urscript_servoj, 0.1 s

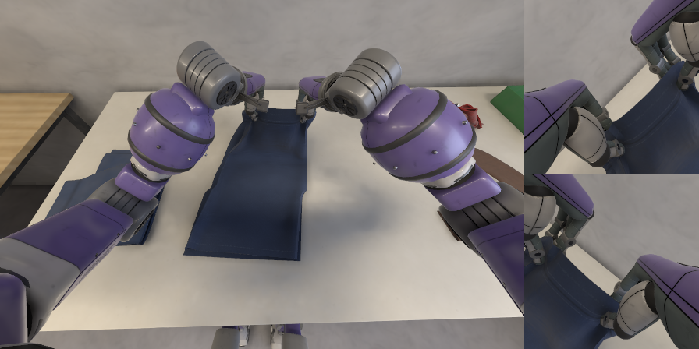R joints 73 32 -47 117 27 -83 42, 552 -63 162, 20 5 -98, 95 25 21, 0, tips 16 36 123, 22 48 125, 4 45 125, -13 47 121. L joints 63 19 -33 116 18 -89 28, 553 56 163, 20 -5 -98, -95 25 -21, 2, tips 16 -32 124, 21 -49 125, 3 -48 126, -13 -48 122. Torso joints 422. Base. Head 5 58. Camera 158 6 489, 53 5 -85, 9 -100 0
servoj([1.2809, 0.5529, -0.8261, 2.0425, 0.4662, -1.4438, 0.7417]) # right
rq_move(255) # right
set_thumb([0.016, 0.036, 0.123]) # right
set_index([0.022, 0.048, 0.125]) # right
set_middle([0.004, 0.045, 0.125]) # right
set_ring([-0.013, 0.047, 0.121]) # right
servoj([1.1043, 0.3327, -0.5766, 2.0325, 0.3138, -1.5585, 0.4879]) # left
rq_move(250) # left
set_thumb([0.016, -0.032, 0.124]) # left
set_index([0.021, -0.049, 0.125]) # left
set_middle([0.003, -0.048, 0.126]) # left
set_ring([-0.013, -0.048, 0.122]) # left
set_torso([0.422])
set_base([0.000, 0.000, 0.0000])
set_head([0.0883, 1.0119])

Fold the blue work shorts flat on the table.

servoj([1.2795, 0.5559, -0.8254, 2.0563, 0.4648, -1.4513, 0.7465]) # right
set_thumb([0.021, 0.073, 0.103]) # right
set_index([0.018, 0.024, 0.111]) # right
set_middle([0.005, 0.036, 0.118]) # right
set_ring([-0.013, 0.046, 0.121]) # right
servoj([1.1019, 0.3345, -0.5761, 2.0469, 0.3127, -1.5667, 0.4913]) # left
rq_move(255) # left
set_thumb([0.020, -0.073, 0.104]) # left
set_index([0.018, -0.024, 0.111]) # left
set_middle([0.006, -0.034, 0.117]) # left
set_ring([-0.013, -0.047, 0.122]) # left
set_base([-0.006, 0.000, 0.0000])
